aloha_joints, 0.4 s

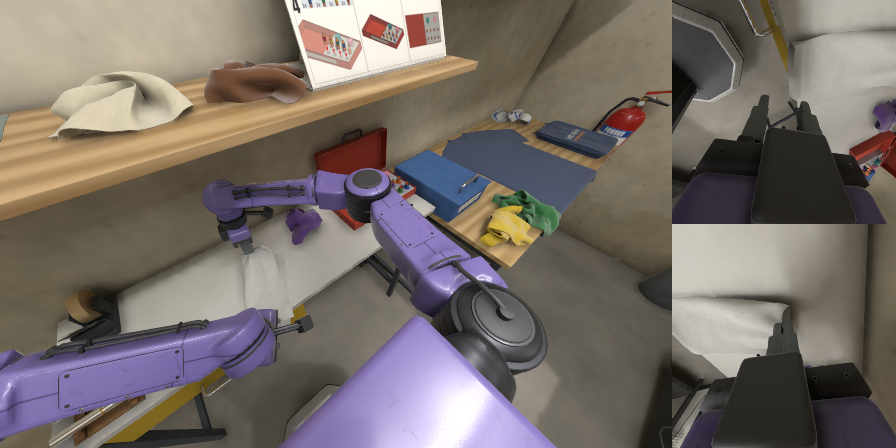R joints 89 20 83 70 -58 -100 1, 590 -85 62, 0 0 -100, 98 -19 0, 2. L joints 99 19 71 129 44 83 -31, 329 -32 54, 27 -17 -95, 79 -53 32, 42. Torso joints 732. Base. Head -38 48. Camera 112 -48 617, 53 -41 -74, -62 -79 0
[1.732, 0.327, 1.248, 2.256, 0.765, 1.441, -0.549, 0.45, 1.555, 0.355, 1.452, 1.221, -1.005, -1.740, 0.020, 0.02, 0.732, 0.000, 0.000, 0.000, -0.665, 0.838]

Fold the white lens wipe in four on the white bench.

[1.763, 0.283, 1.264, 2.125, 0.979, 1.395, -0.926, 0.45, 1.555, 0.341, 1.454, 1.194, -1.005, -1.742, -0.004, 0.00, 0.732, 0.000, 0.000, 0.000, -0.665, 0.838]
